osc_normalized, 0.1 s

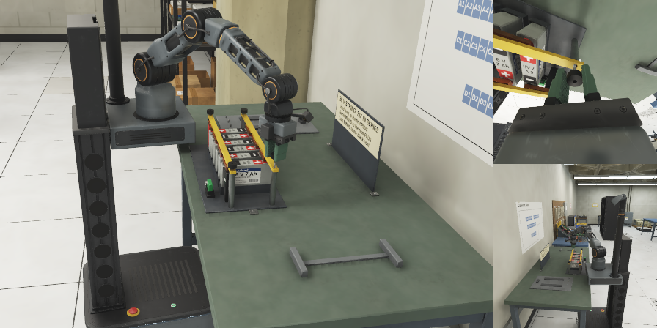R 315 -519 165, 0 0 -100, 41 -91 0, 25. Base. Camera -170 -1730 739, 28 86 -42, 95 -30 4

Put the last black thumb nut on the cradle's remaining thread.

[0.000, 0.000, -0.022, 0.000, 0.000, 0.000, 1.00, 0.000, 0.000, 0.000]
